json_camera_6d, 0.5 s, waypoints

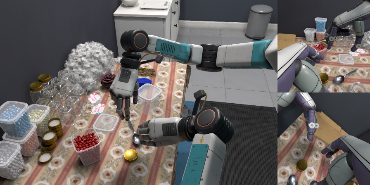R -29 53 811, 6 78 62, -38 59 -71, 67, tips 15 6 122, 24 89 123, 6 89 123, -8 31 78, -18 32 71. L 56 108 758, -8 19 98, 99 -6 10, 87, tips 15 4 122, 21 -98 121, 4 -99 123, -12 -99 120, -28 -97 101. Camera 730, -5 -78 -62
{"right": {"position": [-0.029, 0.053, 0.811], "rotation": [0.922, 0.196, -0.334, -0.383, 0.588, -0.713], "gripper": 0.067, "thumb": [0.015, 0.006, 0.122], "index": [0.024, 0.089, 0.123], "middle": [0.006, 0.089, 0.123], "ring": [-0.008, 0.031, 0.078], "little": [-0.018, 0.032, 0.071]}, "left": {"position": [0.056, 0.108, 0.758], "rotation": [-0.075, -0.980, 0.186, 0.994, -0.058, 0.096], "gripper": 0.087, "thumb": [0.015, 0.004, 0.122], "index": [0.021, -0.098, 0.121], "middle": [0.004, -0.099, 0.123], "ring": [-0.012, -0.099, 0.120], "little": [-0.028, -0.097, 0.101]}}

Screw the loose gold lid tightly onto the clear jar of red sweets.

{"right": {"position": [-0.032, 0.144, 0.831], "rotation": [0.967, -0.194, 0.166, 0.250, 0.588, -0.769], "gripper": 0.067, "thumb": [0.015, 0.006, 0.122], "index": [0.024, 0.088, 0.123], "middle": [0.006, 0.089, 0.123], "ring": [-0.008, 0.031, 0.078], "little": [-0.018, 0.033, 0.071]}, "left": {"position": [0.095, 0.140, 0.841], "rotation": [-0.160, -0.968, -0.194, 0.964, -0.196, 0.182], "gripper": 0.087, "thumb": [0.015, 0.004, 0.122], "index": [0.021, -0.098, 0.121], "middle": [0.004, -0.100, 0.123], "ring": [-0.013, -0.100, 0.119], "little": [-0.028, -0.098, 0.101]}}
